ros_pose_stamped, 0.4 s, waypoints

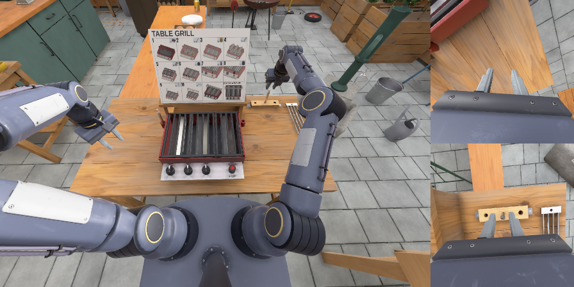R 741 -319 960, 34 0 -94, 1 -100 0, 27. L 361 380 1011, 0 0 -100, -83 56 0, 37. Base. Camera 42 -1 1504, 53 -1 -85, -2 -100 0
right_pose: {position: {x: 0.7411, y: -0.3189, z: 0.9600}, orientation: {x: 0.985, y: 0.003, z: 0.173, w: 0.001}}
right_gripper: {position: 0.0270}
left_pose: {position: {x: 0.3606, y: 0.3798, z: 1.0111}, orientation: {x: -0.469, y: 0.883, z: -0.001, w: 0.000}}
left_gripper: {position: 0.0372}
base: {forward: 0.0000, left: 0.0000, turn_left: 0.000}

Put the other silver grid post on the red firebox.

right_pose: {position: {x: 0.7418, y: -0.3192, z: 0.9117}, orientation: {x: 0.985, y: 0.004, z: 0.174, w: 0.001}}
left_pose: {position: {x: 0.3606, y: 0.3807, z: 1.0107}, orientation: {x: -0.469, y: 0.883, z: -0.001, w: 0.001}}
base: {forward: 0.0000, left: -0.0001, turn_left: 0.000}
